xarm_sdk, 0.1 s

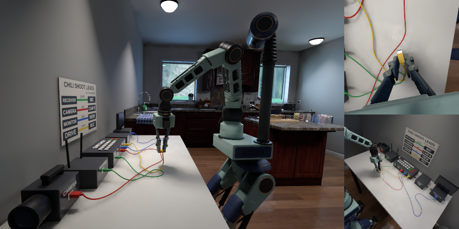R 451 95 95, 4 -20 -98, -97 -23 0, 16. Base. Camera 512 943 352, -13 -99 -10, -99 13 2
arm.set_servo_cartesian([450.9, 95.1, 95.2, 179.9, -11.7, -76.7])
arm.set_gripper_position(97)
base.move(0.0, 0.0, 0.0)

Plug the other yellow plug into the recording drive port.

arm.set_servo_cartesian([475.8, 49.9, 99.2, 180.3, -11.3, -63.7])
arm.set_gripper_position(51)
base.move(0.1, -0.2, 0.0)
